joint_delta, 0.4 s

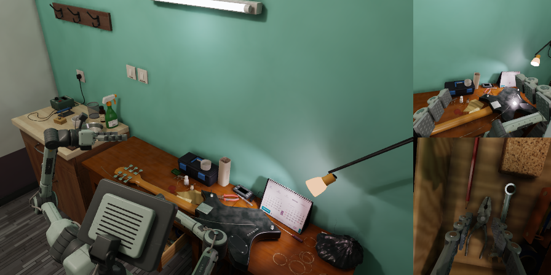R joints 80 -12 -94 73 -98 81 -4, 453 235 660, 0 8 -100, 100 1 0, 40. L joints 37 71 37 123 -83 86 37, 427 354 1189, 90 -39 -21, -30 -88 37, 116. Torso joints 234. Camera -167 -493 1788, 69 51 -52, 60 -80 3

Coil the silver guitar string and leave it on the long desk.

R511503509508508510503501
